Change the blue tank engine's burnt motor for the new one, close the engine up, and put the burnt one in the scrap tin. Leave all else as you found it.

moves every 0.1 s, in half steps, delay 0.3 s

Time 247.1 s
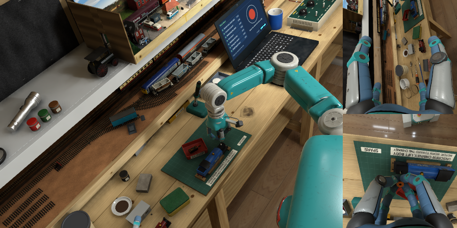C543 R497747470500600500402500480007t500492623i509500622m500512623r489500622e561702500 L439686337492552585593534488126t500573623i573500623m500427623r427500623e468712251

R505526497
R505528497
R503520496
R500516498
R500514498
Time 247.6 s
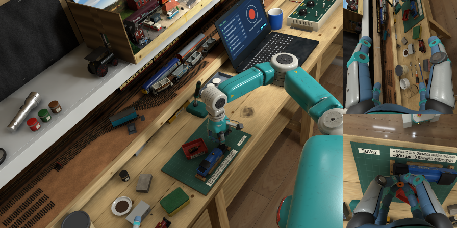C543 R497752469500600500402501480007t500492623i509500622m500512623r489500622e562704500 L439686337492552585593534488126t500573623i573500623m500427623r427500623e468712251

R502506500
hold
hold
R502498498500548500500
R500498498500596500500
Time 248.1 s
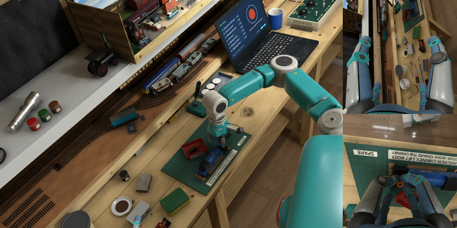C543 R497754469500600500402500480007t500492623i509500622m500512623r489500622e562706500 L439686337492552585593534488126t500573623i573500623m500427623r427500623e468712251

R500496498500614500500
R500496498500616500500
R500498498500618502500
R500496500500618502500
R502496500500616500500
